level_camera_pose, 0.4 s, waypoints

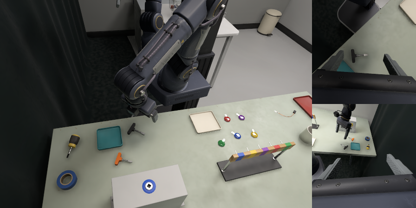R -196 286 816, -1 48 -88, -93 -33 -17, 110. L -13 546 445, 15 93 32, 83 5 -55, 97. Camera 686, 5 74 67, 100 -6 0
R451572454499548412407467483110 L497637361515593532583505445097

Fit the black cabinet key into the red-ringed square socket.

L496644363534592518550498414084
